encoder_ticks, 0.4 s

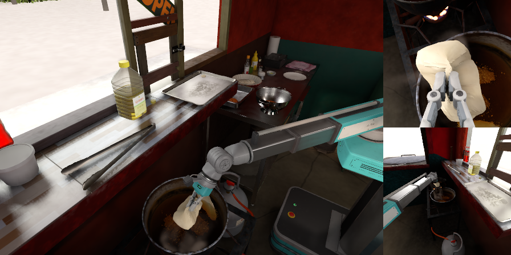R joints -57 166 166 13 -53 158, 532 796 977, 18 60 -78, 96 -28 0, 2. Torso joints 629. Camera 271 1164 1628, 47 -67 -57, -82 -57 0
1404,166,166,2199,1446,3850,2,629

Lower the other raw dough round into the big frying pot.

1405,167,167,2202,1445,3845,5,581
